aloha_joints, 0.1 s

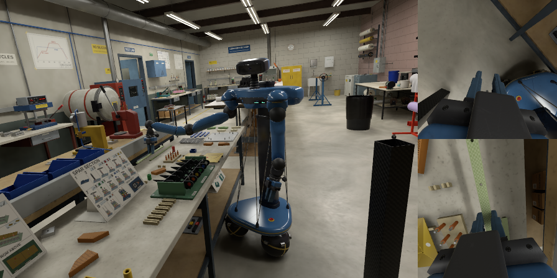R joints 39 66 44 10 -106 -65, 628 -607 871, 15 9 -98, 49 -87 0, 19. L joints 31 -2 120 17 -106 -50, 423 351 672, 31 -14 -94, -43 -90 0, 27. Torso joints 466. Base. Camera 1598 1117 1434, -66 -71 -25, -71 70 -9
[0.546, -0.039, 2.097, 0.297, -1.845, -0.875, 0.28, 0.674, 1.154, 0.766, 0.170, -1.849, -1.138, 0.20, 0.466, 0.000, 0.000, 0.000]

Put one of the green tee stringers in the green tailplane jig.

[0.546, -0.039, 2.097, 0.297, -1.845, -0.875, 0.28, 0.673, 1.177, 0.772, 0.172, -1.879, -1.132, 0.00, 0.466, 0.000, 0.000, 0.000]
